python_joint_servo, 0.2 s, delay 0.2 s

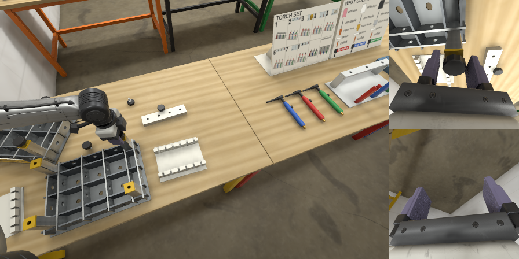R joints -32 127 15 102 119 -63 20, 480 -450 310, 0 0 -100, 0 -100 0, 94. L joints 91 79 -109 124 80 -75 163, 379 395 162, 0 0 -100, 89 46 0, 46. Torso joints 376. Base. Head 23 60. Camera 221 26 708, 46 19 -87, 39 -92 0
right.servo_j([-0.567, 2.224, 0.255, 1.772, 2.074, -1.108, 0.352])
right.gripper.move(0.094)
left.servo_j([1.591, 1.385, -1.908, 2.161, 1.391, -1.308, 2.846])
left.gripper.move(0.046)
torso.move(0.376)
base.move(0.000, 0.000, 0.000)
head.move(0.401, 1.051)

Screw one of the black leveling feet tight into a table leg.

left.servo_j([1.591, 1.385, -1.907, 2.161, 1.392, -1.308, 2.842])
left.gripper.move(0.008)
